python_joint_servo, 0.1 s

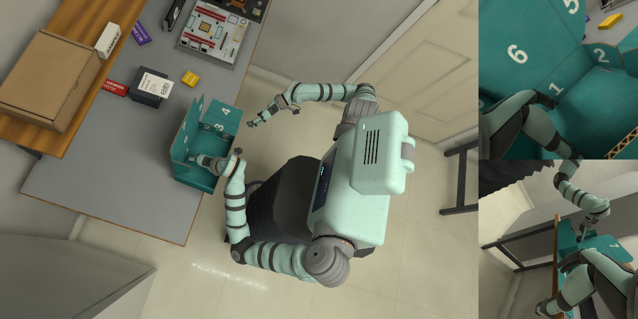R joints -19 49 2 135 82 -48 -46, 344 -254 835, 50 7 -86, 34 90 27, 64, tips 13 1 105, 18 78 106, 4 78 106. L joints 41 12 -40 108 43 -117 92, 479 4 847, 2 -7 -100, -100 4 -2, 81, tips 13 11 103, 18 -89 104, 3 -90 105. Torso joints 227. Base. Camera 451 331 1961, -8 -33 -94, -94 -29 19
right.servo_j([-0.326, 0.854, 0.030, 2.350, 1.433, -0.844, -0.808])
right.gripper.move(0.064)
right.move_thumb(0.013, 0.001, 0.105)
right.move_index(0.018, 0.078, 0.106)
right.move_middle(0.004, 0.078, 0.106)
left.servo_j([0.718, 0.213, -0.697, 1.885, 0.750, -2.041, 1.606])
left.gripper.move(0.081)
left.move_thumb(0.013, 0.011, 0.103)
left.move_index(0.018, -0.089, 0.104)
left.move_middle(0.003, -0.090, 0.105)
torso.move(0.227)
base.move(0.000, 0.000, 0.000)

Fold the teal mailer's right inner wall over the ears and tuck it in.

right.servo_j([-0.325, 0.822, 0.012, 2.320, 1.433, -0.842, -0.856])
right.move_index(0.017, 0.078, 0.105)
right.move_middle(0.004, 0.077, 0.106)
left.servo_j([0.715, 0.221, -0.709, 1.875, 0.735, -2.013, 1.601])
left.gripper.move(0.080)
left.move_thumb(0.013, 0.011, 0.104)
left.move_index(0.018, -0.089, 0.105)
left.move_middle(0.003, -0.090, 0.106)
